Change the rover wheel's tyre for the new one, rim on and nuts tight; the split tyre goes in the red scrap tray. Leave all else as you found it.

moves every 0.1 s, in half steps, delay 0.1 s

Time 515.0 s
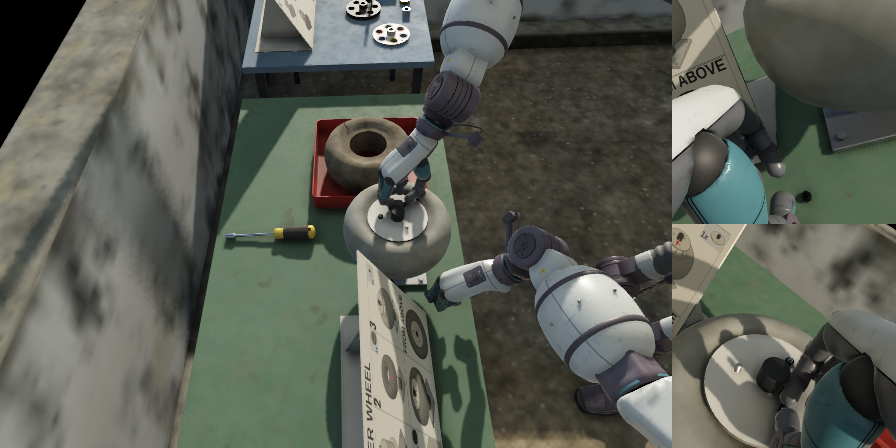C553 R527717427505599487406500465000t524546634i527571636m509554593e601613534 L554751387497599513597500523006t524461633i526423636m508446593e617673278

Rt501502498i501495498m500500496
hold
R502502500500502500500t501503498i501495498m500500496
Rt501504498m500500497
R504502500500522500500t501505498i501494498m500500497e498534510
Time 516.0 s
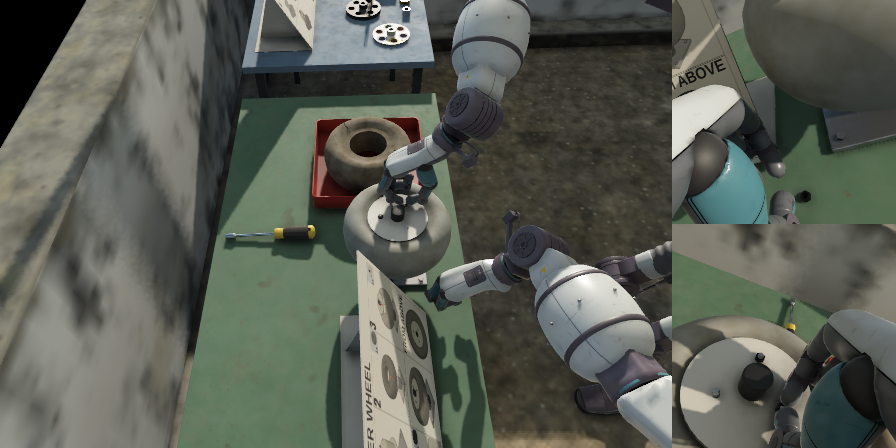C553 R528717428497599485404501528000t525546633i527570635m509555583e597621532 L554752387497599513597500523006t524461633i526423636m508446593e617673278

R506502494504606500500t500508496i501492496m500501498e447518395
R504504494504606498500e451514387
R504502494504606498500t501509495i502491495m500501498e457516387
R502502492504608498500e465526399
R500502492504598498500e476506409
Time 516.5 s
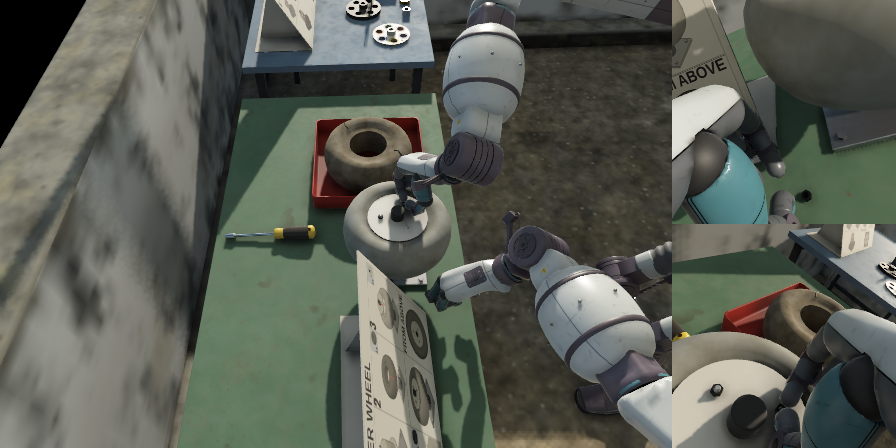C553 R529717427486599494471502596000t524546633i527569635m509556581e584625506 L554752387496599513597500523006t524461633i526423636m508446593e617673278

R498502496504558498500e486492438
hold
Rt501510495m500500499
hold
Rt501507497i501494497
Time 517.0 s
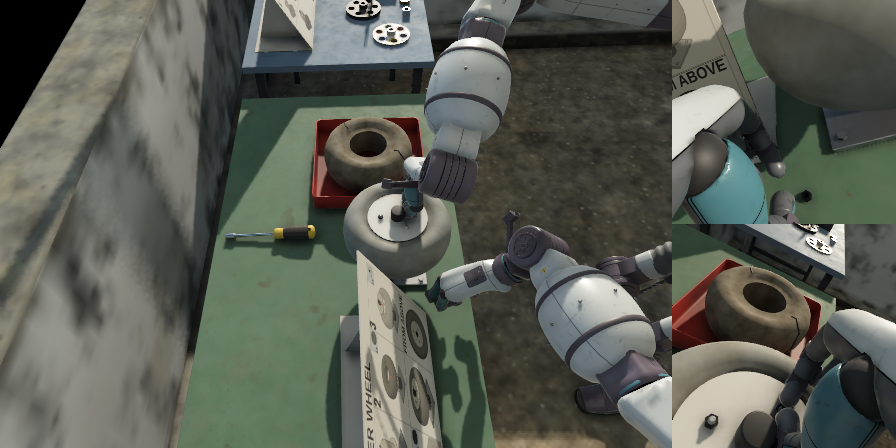C553 R530717426486599500507501600000t524546633i528569635m509556580e581625493 L554751387496599513597500523006t524461633i526423636m508446593e617673278

Rt500502499i500498499
R498502502500490500500t500499500i500501500m500500501
R496502504500452500500e511474532
R496502506498414500500t500498500i500502500
R498500508498398500500e528458583
R498500508498394502500t500497500i500502500e537462593
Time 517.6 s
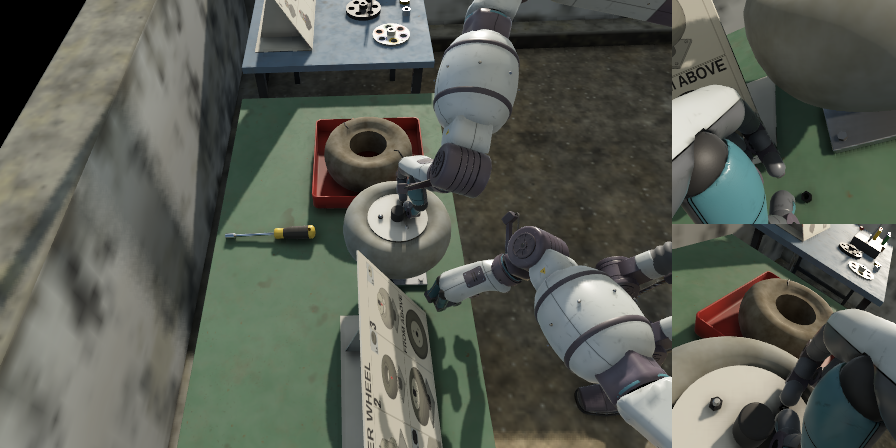C553 R529717426487599497482500598000t524545633i528570635m509556580e583621500 L554751387497599514597500523006t524461633i526423636m508446593e617672278

R496500506498392502500i500502500e543474601
R494498502496392502500t500499500m500500501e549484607
R496500502496392500500m500499506
R496498502496396502500t500501500i499501500m500500507e551498593
R494498502494408502500m500500507e542488567
